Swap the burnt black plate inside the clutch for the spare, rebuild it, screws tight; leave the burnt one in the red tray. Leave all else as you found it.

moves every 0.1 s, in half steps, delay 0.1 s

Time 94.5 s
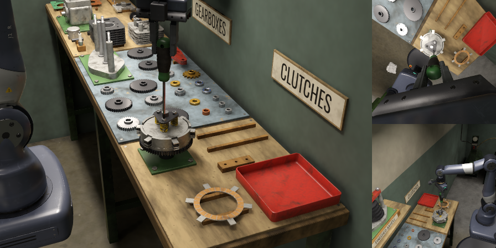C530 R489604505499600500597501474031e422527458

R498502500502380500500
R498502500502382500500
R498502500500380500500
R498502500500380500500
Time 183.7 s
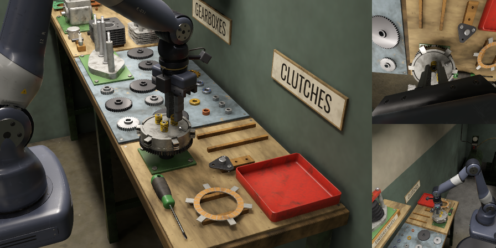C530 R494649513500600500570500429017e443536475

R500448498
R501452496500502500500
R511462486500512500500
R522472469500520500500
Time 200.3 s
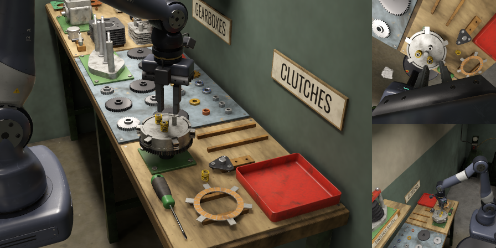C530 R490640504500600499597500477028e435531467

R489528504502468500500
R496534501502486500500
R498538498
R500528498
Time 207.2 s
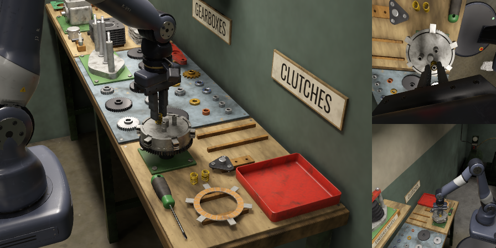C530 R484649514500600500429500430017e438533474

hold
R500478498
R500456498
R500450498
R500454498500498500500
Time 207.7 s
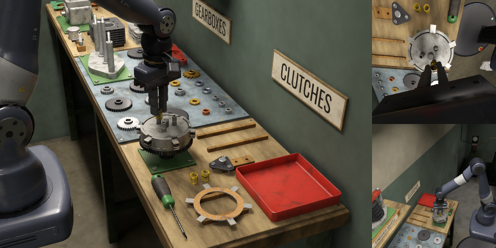C530 R484646514500600500429500430017e436532472

R503462492500480500500
R507474481500458500500
R522486453502440502500
R536496423502428502500
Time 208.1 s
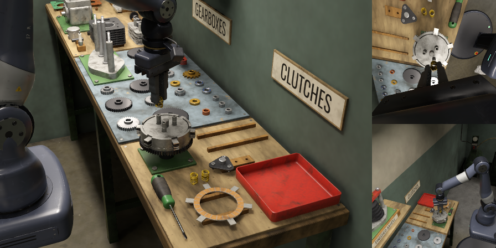C530 R485637513500600500441500419017e432530468

R543514404500422500500
R544534398500418500500
R538562411500426500500
R533588429500434500500
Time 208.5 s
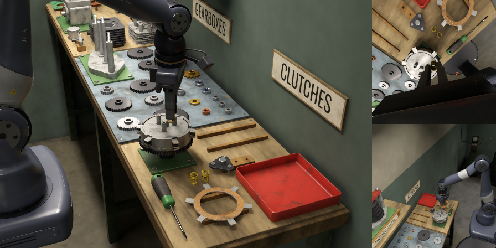C530 R494640494499600501494501400017e435530463

R521602451498450500500
R512606468500466500500
R505590485500478498500
R501570494500488498500
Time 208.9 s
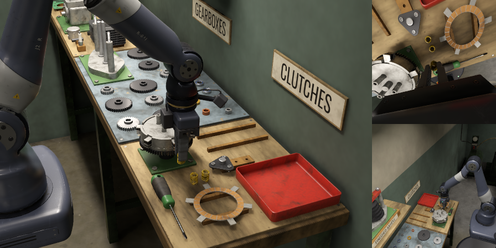C530 R499661482499600500532500405017e450536464

R498550498
R498534498500498500500
R500516500
R500504500
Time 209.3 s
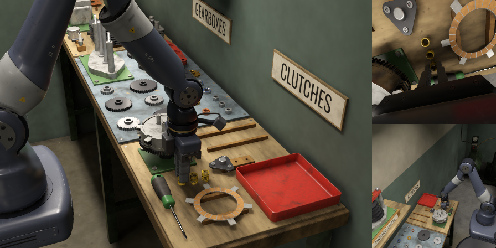C530 R499673481500600500537500407017e459542467

hold
hold
R498500500500500500511
hold
hold
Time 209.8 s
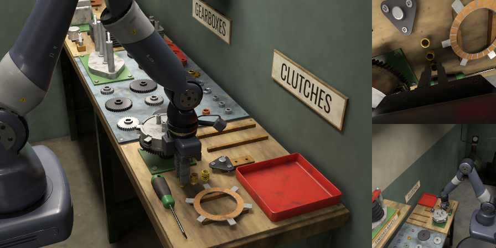C530 R500673481500600500538500407019e460542467

hold
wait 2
R500478498
R500456498
R500442500
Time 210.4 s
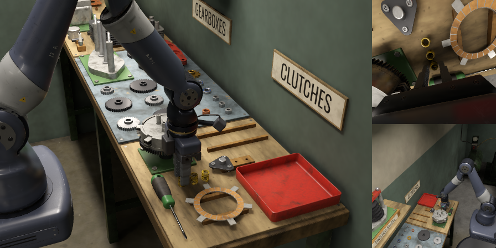C530 R499673481499600500538500407028e459541467

R497436504500500500496
R495416517
R490402535
R482408558
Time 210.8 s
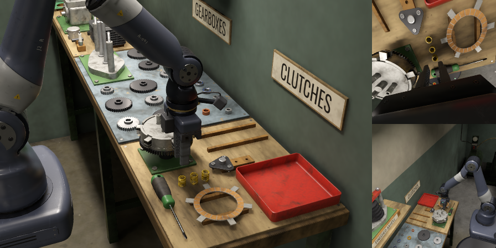C530 R499660482500600500538500407024e448535464

R476428579
R474458589
R473482587
R478504571500502500500
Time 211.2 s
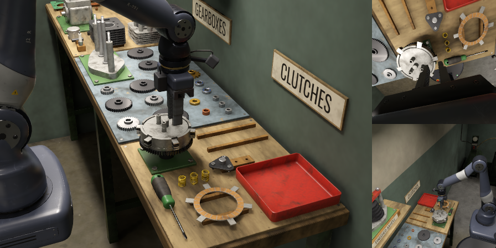C530 R494641499500600500538500407024e437531466

R485516554
R491530529
R496538510
R498542500
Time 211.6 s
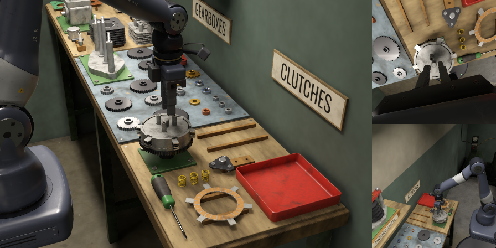C530 R491644511500600499537499407024e439533472

R498540498
R499524496
R500506498502500500486
hold
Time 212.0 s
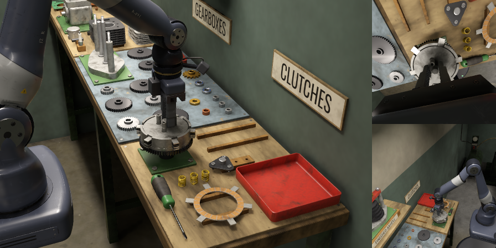C530 R490652511500600500537500407024e443535475

hold
hold
hold
R500498498500498500494
hold
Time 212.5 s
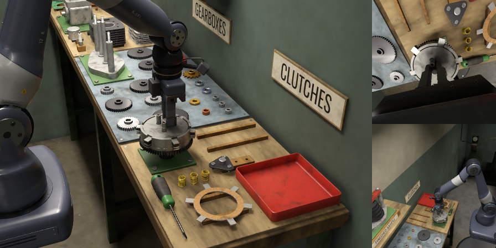C530 R490652511500600500537500407015e443535475

hold
R498476498
R498454498
R500446498
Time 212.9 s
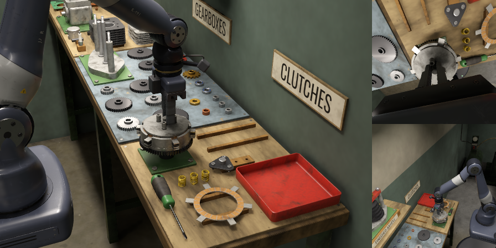C530 R491649511500600500538500407015e442535474

R504450501
R520458512
R541470523
R561484533
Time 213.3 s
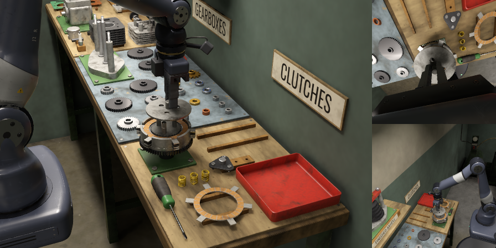C530 R492640512500600500538500407015e438533471

R576496542
R593510551
R604522557500502498500
R600544556
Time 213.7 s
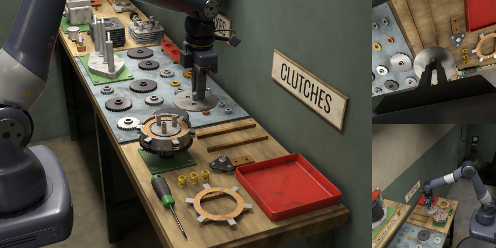C530 R512640523499600500538500407015e450540479

R590564552
R570588541
R550600527
R526590513
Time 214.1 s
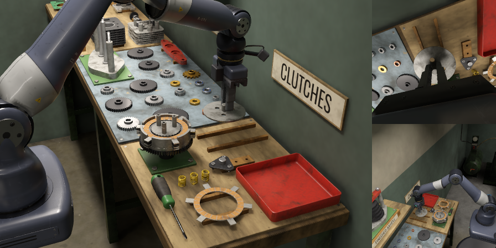C530 R528653533499600500537500407015e467557490

R510572504
R502552500
R500536500
R498518498
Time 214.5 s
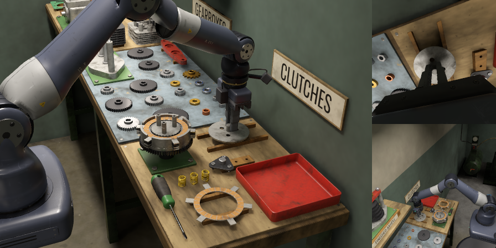C530 R532670535500600500537500407015e473567494

hold
hold
R500498498
hold
hold
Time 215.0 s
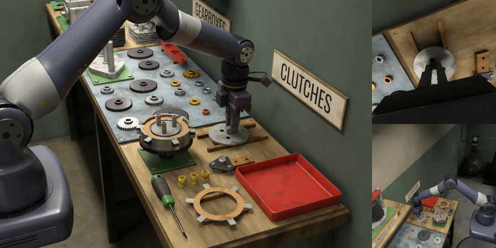C530 R533672535500600500537500407015e474568494

hold
R498498498500500500510
hold
hold
hold
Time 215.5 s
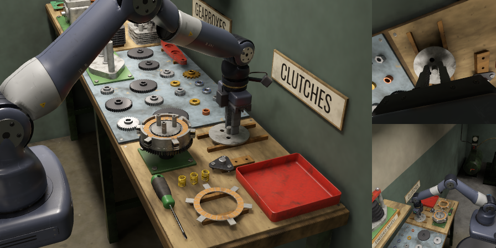C530 R533672535500600500537500407024e474568494

hold
hold
R498476498
R496454497
R495442495500512500500
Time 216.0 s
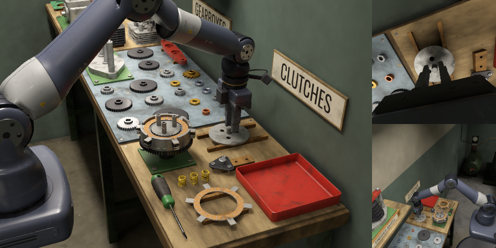C530 R533668535500600500537500407025e473567494

R488440488500528500497
R470434464500550500500
R449432441500568500500
R436444426500576500500
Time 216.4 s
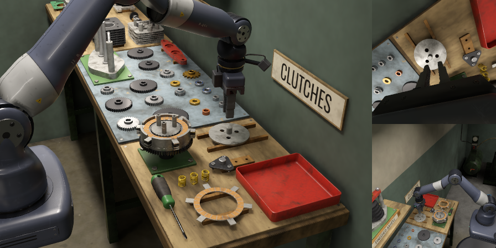C530 R528655530500600500510500400022e468558490

R427462418498578500500
R424476412498578500500
R422484409500576500500
R424492412500574500500
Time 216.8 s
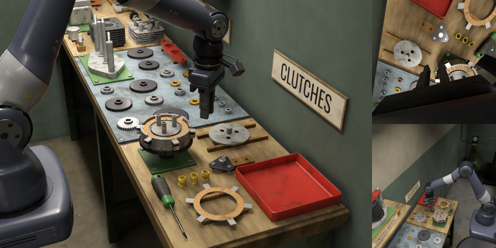C530 R512648512500600500453500412022e455542478

R429498419500570500500
R439508431498566502500
R453514445498560502500
R473520469500544500500
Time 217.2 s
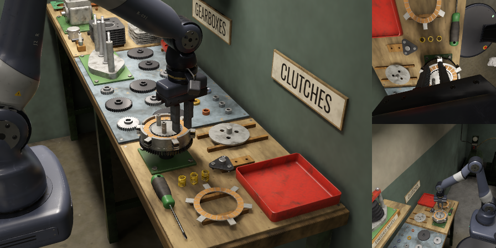C530 R499648497500600500418500442022e443534468

R492520490500526500500
R500514500
hold
R498500498500500500500
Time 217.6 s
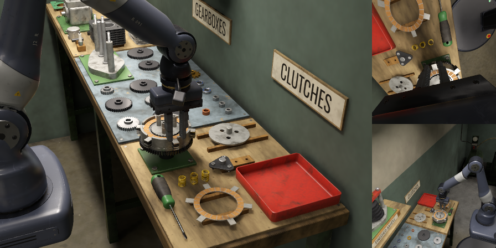C530 R496652493500600500407500462022e443533467

hold
hold
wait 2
R502512500
R502524498
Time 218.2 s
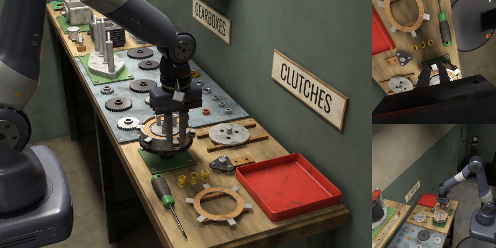C530 R496652493500600500407500462022e443533467

R502520498
hold
hold
R498498498500500500478
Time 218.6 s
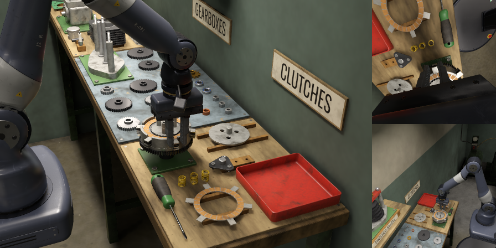C530 R496656493500600500407500462022e446535468

hold
hold
hold
R500498500
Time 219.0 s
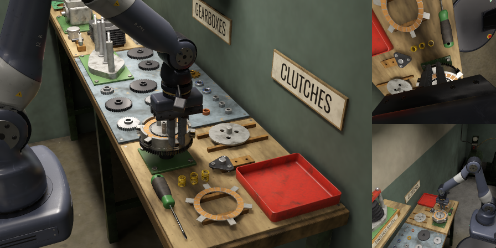C530 R496656493500600500407500462013e446535468

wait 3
R500476498
R500452498
R498442500
R502448500
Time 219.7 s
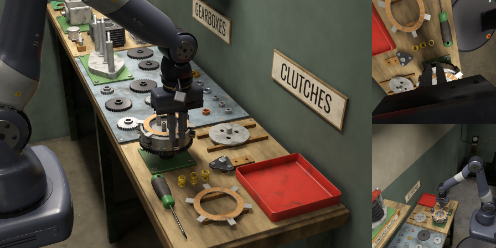C530 R496650493500600500407500462013e442533466

R517456509
R533466518
R553478532
R572492541
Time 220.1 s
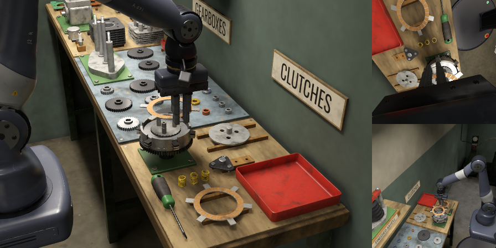C530 R500641495500600500407500462013e440532465

R589504550
R596514555
R596530555
R590546552
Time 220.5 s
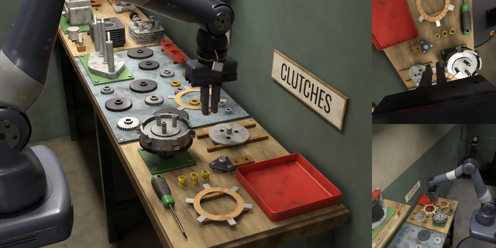C530 R518641506499600500407499462013e454540473

R578568544
R559584533
R535584520
R517574509
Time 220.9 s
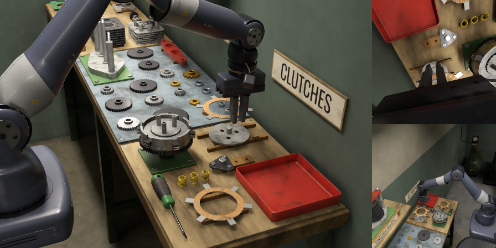C530 R535655516499600499407499462013e470556482

R506556501
R500542498
R498536498
R498534500
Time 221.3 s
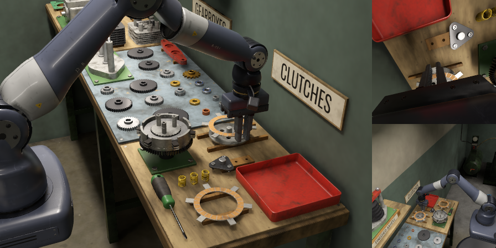C530 R538668517500600500407500462013e476563485

R498520500
hold
hold
R498502498500502500510
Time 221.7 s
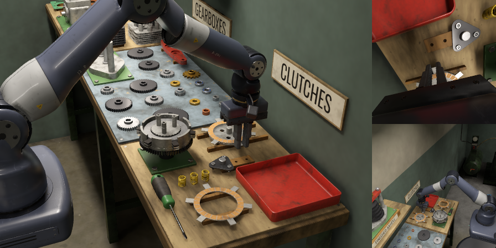C530 R538673517500600500407500462013e477565485

hold
hold
hold
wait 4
R498496500
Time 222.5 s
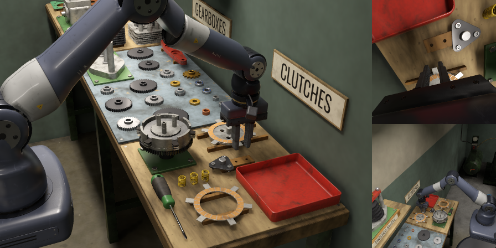C530 R538673517500600500407500463023e477566485

hold
hold
hold
R498474498
R496450497
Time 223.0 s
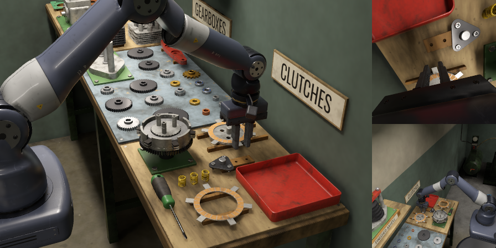C530 R537673517500600500407500463023e477565485

R495436495
R486434489
R460426475
R432422460
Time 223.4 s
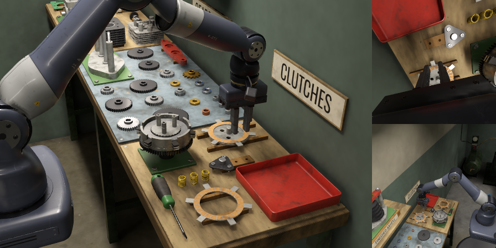C530 R535659516500600500407500463023e472558483

R410436446
R399458440500498500500
R397478438
R401490440
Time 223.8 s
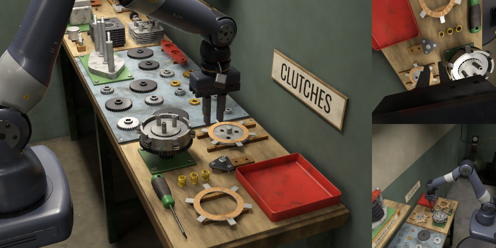C530 R515647504501600500407501462023e456542474

R410502446
R426512457
R452520471
R476524486
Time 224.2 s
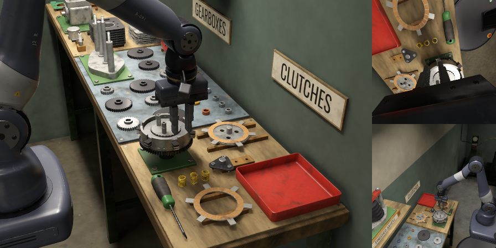C530 R499648495501600500407501462023e443533466

R491518494
hold
hold
hold
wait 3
